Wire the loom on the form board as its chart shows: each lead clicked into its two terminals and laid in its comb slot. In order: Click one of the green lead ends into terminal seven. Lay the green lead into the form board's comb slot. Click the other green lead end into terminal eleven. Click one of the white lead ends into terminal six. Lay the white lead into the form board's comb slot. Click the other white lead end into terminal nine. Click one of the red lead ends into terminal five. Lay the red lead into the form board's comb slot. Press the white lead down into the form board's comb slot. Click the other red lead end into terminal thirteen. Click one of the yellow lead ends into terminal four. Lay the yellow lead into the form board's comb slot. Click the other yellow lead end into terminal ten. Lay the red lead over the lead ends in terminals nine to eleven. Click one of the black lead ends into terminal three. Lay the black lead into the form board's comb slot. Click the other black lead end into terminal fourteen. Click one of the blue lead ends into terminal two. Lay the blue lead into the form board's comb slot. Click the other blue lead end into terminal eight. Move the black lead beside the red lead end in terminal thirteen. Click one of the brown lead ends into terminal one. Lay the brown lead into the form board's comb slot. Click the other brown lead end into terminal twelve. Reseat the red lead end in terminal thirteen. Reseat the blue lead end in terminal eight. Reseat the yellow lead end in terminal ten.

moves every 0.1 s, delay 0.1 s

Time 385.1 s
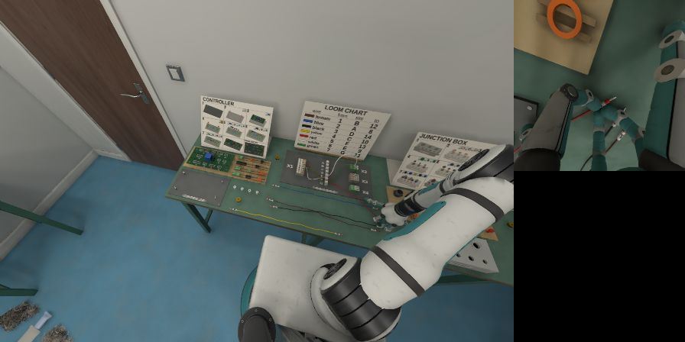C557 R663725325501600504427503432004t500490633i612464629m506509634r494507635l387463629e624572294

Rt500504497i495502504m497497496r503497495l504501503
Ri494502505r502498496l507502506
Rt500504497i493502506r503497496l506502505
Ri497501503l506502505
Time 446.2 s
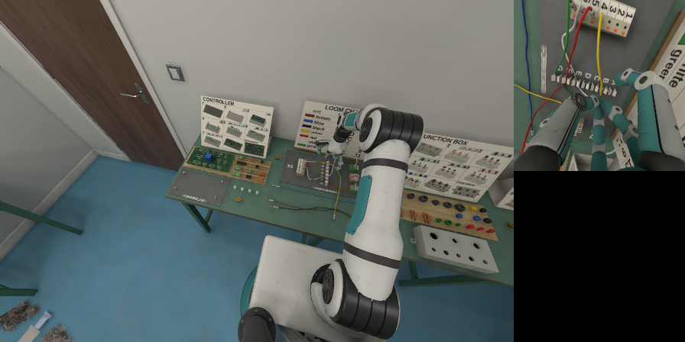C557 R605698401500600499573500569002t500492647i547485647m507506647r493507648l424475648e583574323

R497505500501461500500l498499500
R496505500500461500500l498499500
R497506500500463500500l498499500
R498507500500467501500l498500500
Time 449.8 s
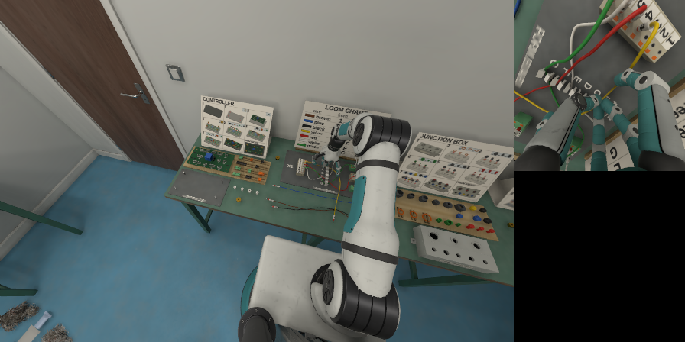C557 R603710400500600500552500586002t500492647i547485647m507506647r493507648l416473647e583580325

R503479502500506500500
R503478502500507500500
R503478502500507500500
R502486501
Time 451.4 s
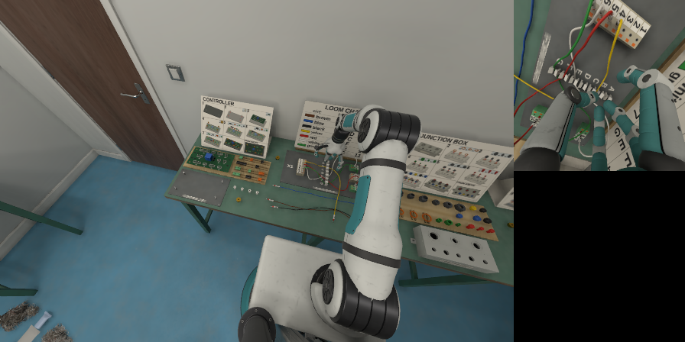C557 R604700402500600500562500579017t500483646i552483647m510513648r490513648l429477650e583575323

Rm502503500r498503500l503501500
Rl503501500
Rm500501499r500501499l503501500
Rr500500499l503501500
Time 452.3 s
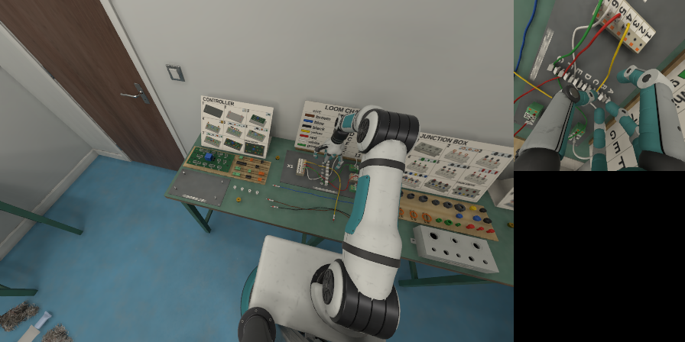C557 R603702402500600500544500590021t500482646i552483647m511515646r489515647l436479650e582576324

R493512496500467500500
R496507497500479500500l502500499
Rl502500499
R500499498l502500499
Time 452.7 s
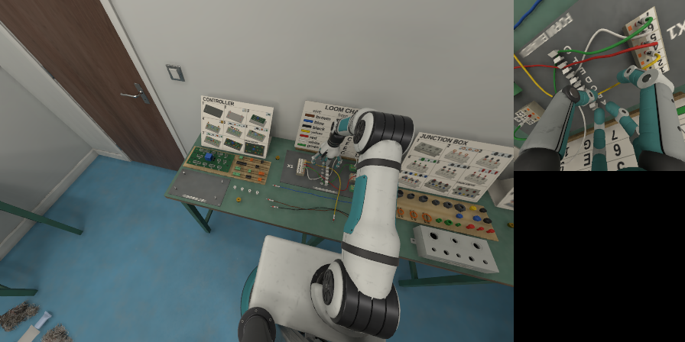C557 R601706401500600500514500599020t500482646i552483647m511515646r489515646l439480649e582577325

Rl503501499
Rl492498499
Rl492498499
Rl492498499
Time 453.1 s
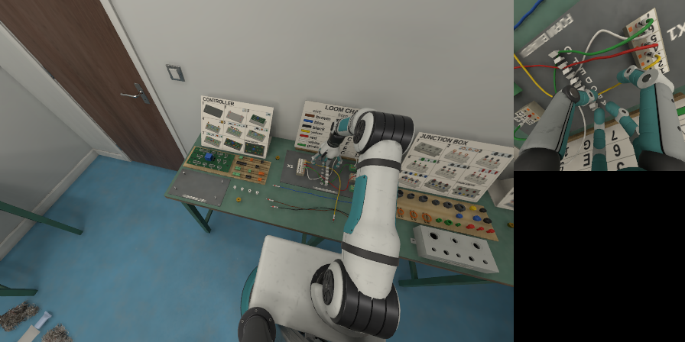C557 R601706401500600500514500599021t500482646i552483647m511515646r489515646l435479648e582577325

Rl493498499
hold
hold
Rl497499500
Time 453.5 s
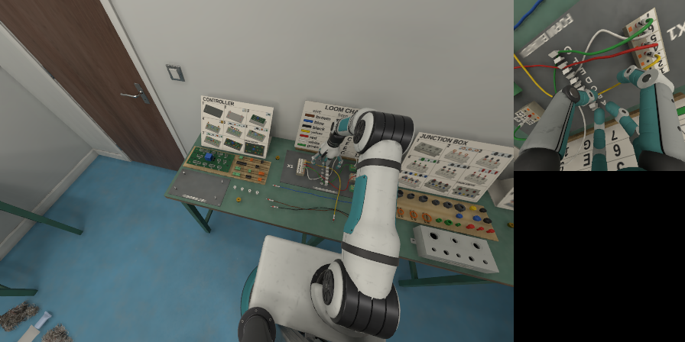C557 R601706401500600500514500599021t500482646i552483647m511515646r489515646l427476648e582577325

hold
Rl497499500
Rl497499500
hold
Rl497499500
hold
R501500499501502500500l497499500
R501506502501514500500l497499500
R502512505500526500500l497499499
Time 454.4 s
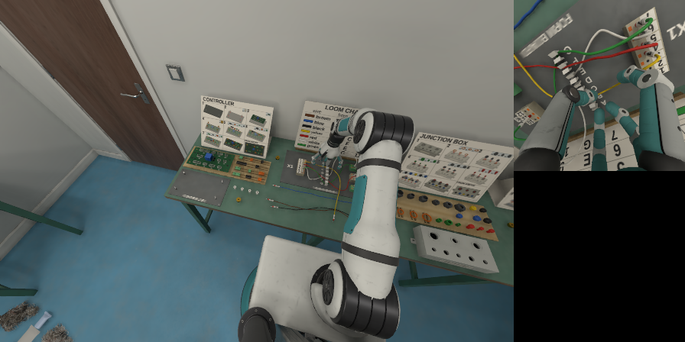C557 R601706401500600500518500598021t500482646i552483647m511515646r489515646l421474647e582578325

R502515506500531500500l497499499
R502515504500530500500l497499499
R501513502500519500500
R501510500l498499500
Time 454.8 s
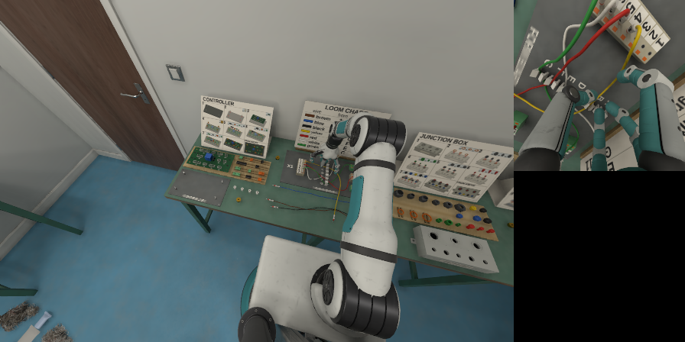C557 R601713403500600500557500582021t500482646i552483647m511515646r489515646l417473646e582585327

R500509499
R500508499l498499500
R500509499l497499499
R501509499l497499499
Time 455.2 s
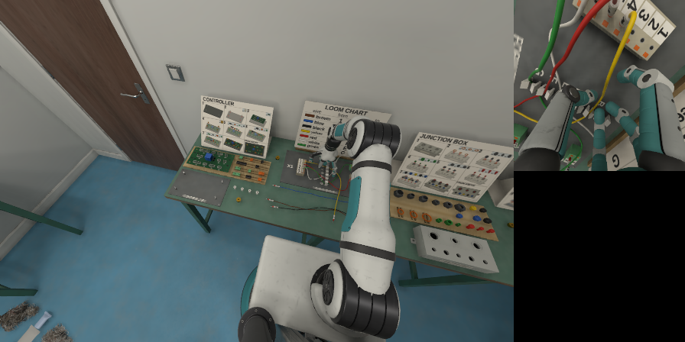C557 R601718403500600500559500581021t500482646i552483647m511515646r489515646l414472646e583588329

R501505499501500500500
hold
Rr500501501
hold
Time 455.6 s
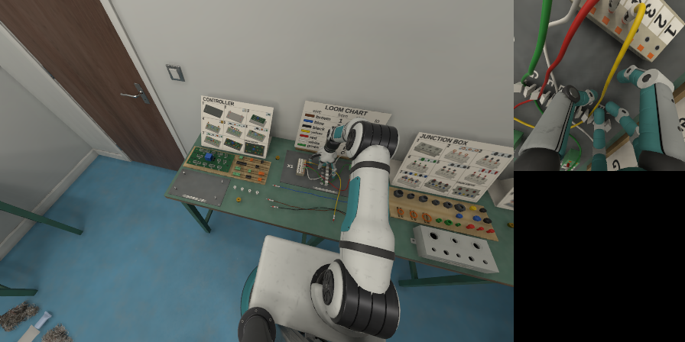C557 R601719404500600500559499581020t500482646i552483647m511515646r490514646l412471646e583589329

Rt500505500m498497500
Rr500502501
Rt500505500m498497500
Rt500505500m498497500
Rt500505500m498497500r500503502
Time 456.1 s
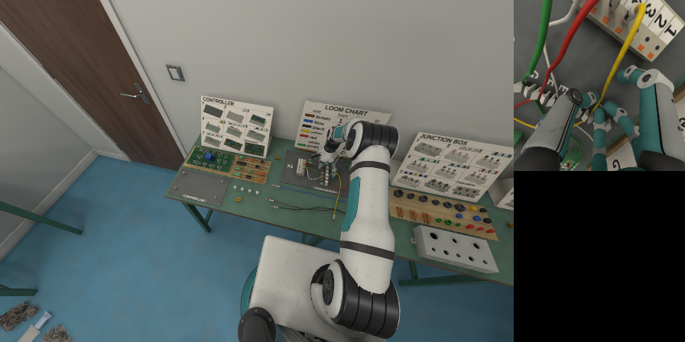C557 R601719404501600500559499581013t500488647i552483647m509512646r490514646l412471646e583589329

Rm498497500
Rm498497500r499503501
Rm498497500
Rr499503500
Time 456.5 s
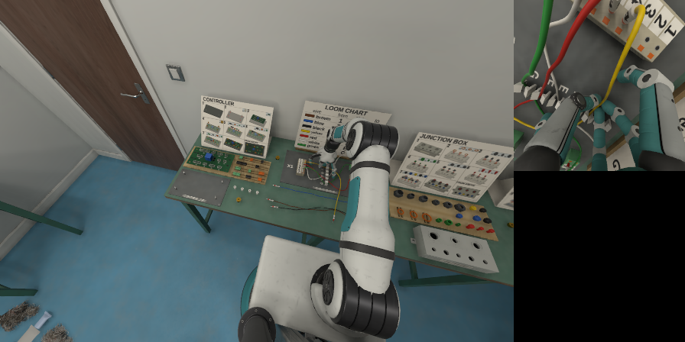C557 R601719404501600500559499581009t500492647i552483647m507509647r489515647l412471646e583589329

Rm498497500
Rm499498500r499503500
hold
hold
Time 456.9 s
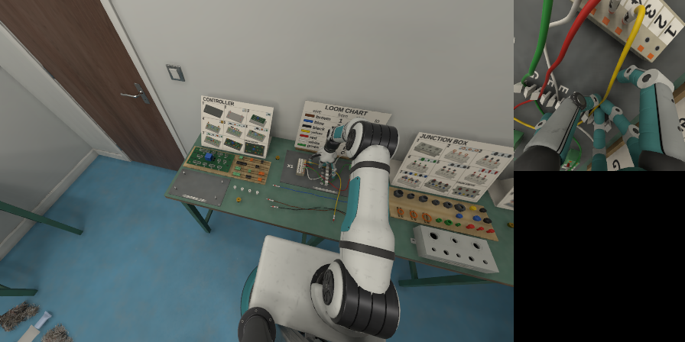C557 R601719404501600500559499581008t500491647i552483647m506507647r489515646l412471646e583589329

R501496499r499503502
R501493499
R501491499r500501501
R500490498r500499500
R500489497r501498499
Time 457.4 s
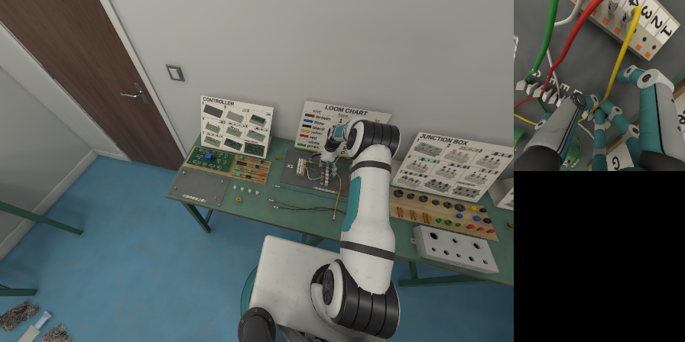C557 R601716404500600500559499581010t500491647i552483647m506507647r489517647l412471646e582586328

R499490496
R499494494
R499498492
R499500494
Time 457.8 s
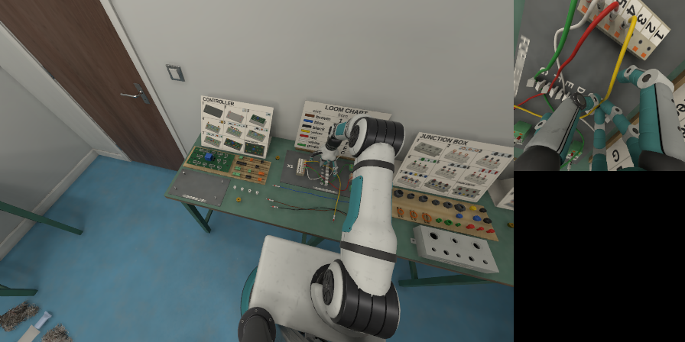C557 R601714402500600500559500581009t500491647i552483647m506507647r489516647l412471646e582583327

hold
hold
hold
hold
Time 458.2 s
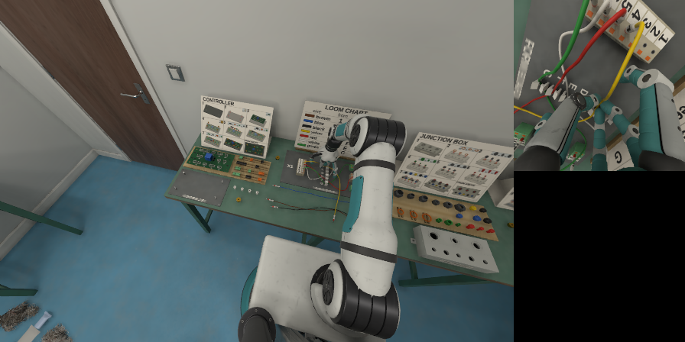C557 R601714401500600500559500581009t500491647i552483647m506507647r489515647l412471646e582583327

hold
hold
hold
hold
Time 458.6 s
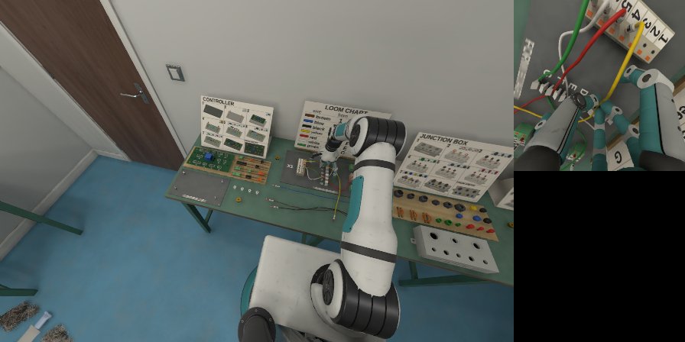C557 R601714401500600500559500581009t500491647i552483647m506507647r489515647l412471646e582583327

hold
R500499496
R499500494
R500502495
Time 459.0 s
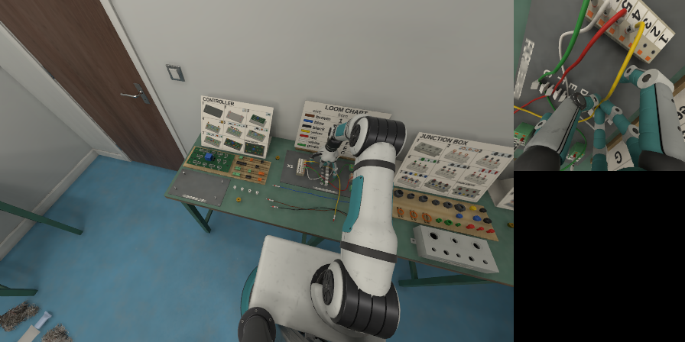C557 R600714400500600500559500581009t500491647i552483647m506507647r489516647l412471646e582582327

R500505497
R500507498
R500506499
R501505499
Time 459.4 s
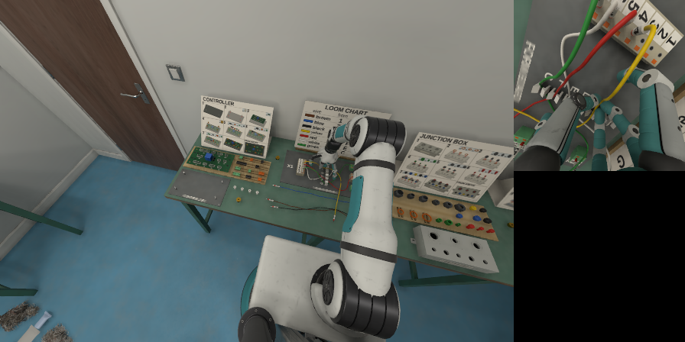C557 R600717400500600500559500581009t500491647i552483647m506507647r489515647l412471646e582584327

R501505499
R501505500
R501505500
hold
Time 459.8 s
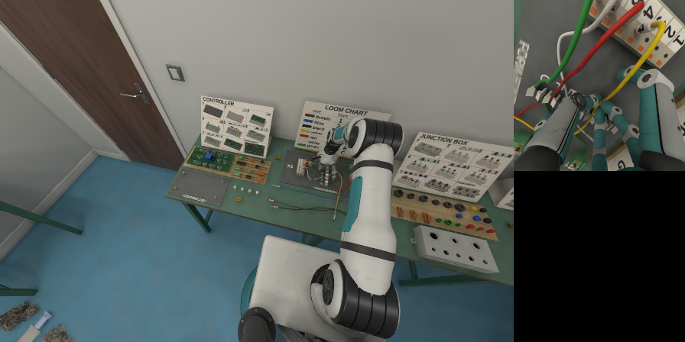C557 R600719400500600500559500581007t500491647i552483647m506507647r490514646l412471646e582586328

Rr497502502
Rr495502502
Rr494503502
Rt500496500m502503501r493504503
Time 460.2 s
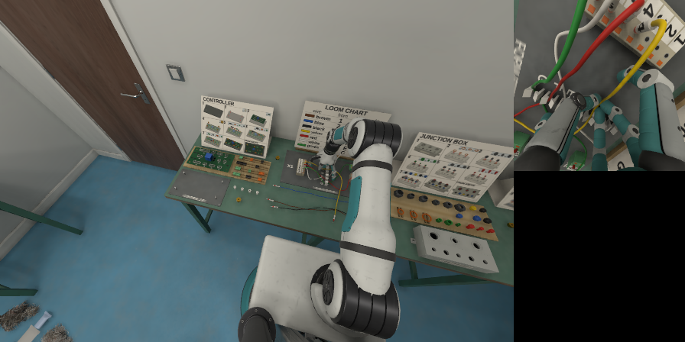C557 R600719400501600501559499581007t500491647i552483647m506507647r491513646l412471646e582586328

Rr493504503
Rt500496500
R502501498t500496500m502503500r493505503
hold
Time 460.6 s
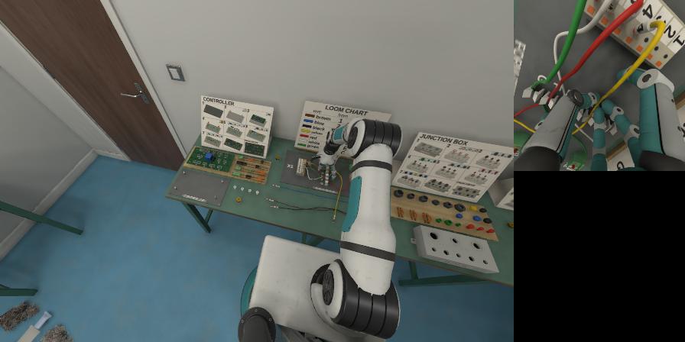C557 R600719400501600501559499581012t500487647i552483647m508510648r490514646l412471646e582586328

Rm502503500
Rm502503500r494505503
Rm502503500
Rm501501500r495506503
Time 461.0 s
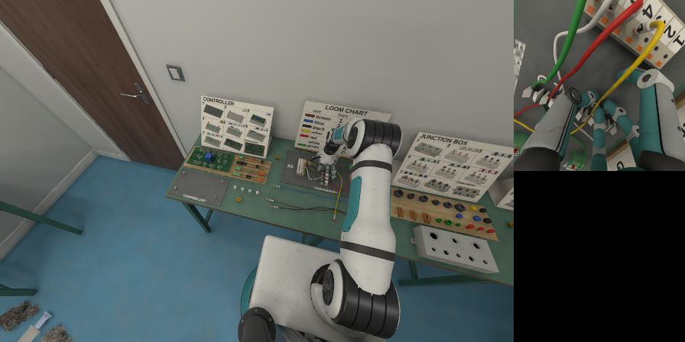C557 R600719400501600501559499581016t500484647i552483647m510513648r490513646l412471646e583586328

Rm500500499
hold
Rr495506503
hold
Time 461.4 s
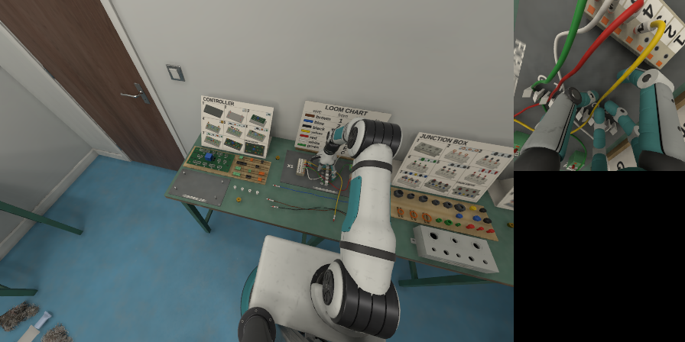C557 R600719400501600501559499581017t500484647i552483647m510513647r490514646l412471646e583586328

hold
R502497498500499501500
R502493498500497501500
R502490499500497500500r494505503
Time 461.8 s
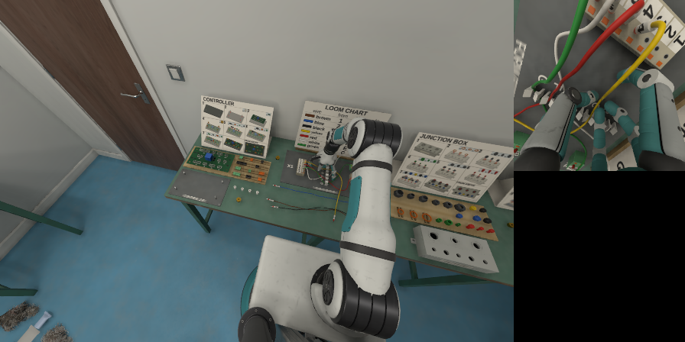C557 R601718400500600501558499582018t500484647i552483647m510513647r489515647l412471646e583585328

R501488499500497500500r496502501
R501486498500495500500r499498499
R502484498500494500500r503497498
R505483499500494500500r504497498
